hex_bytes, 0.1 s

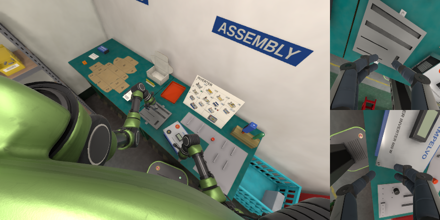R 132 913 148, 10 99 11, 56 -15 81, 41, tips 0 -30 145, 12 28 147, -12 28 147. L -111 866 496, 1 100 -1, 95 -1 -31, 30, tips 0 24 146, 12 -23 146, -12 -23 146. Base. Camera 1015, 0 87 49, 100 0 0

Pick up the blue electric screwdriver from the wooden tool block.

7868E57CC80C7EA8CF8B1800800800800800800800800800800800800800800800C23800800800800800800800800800800800800
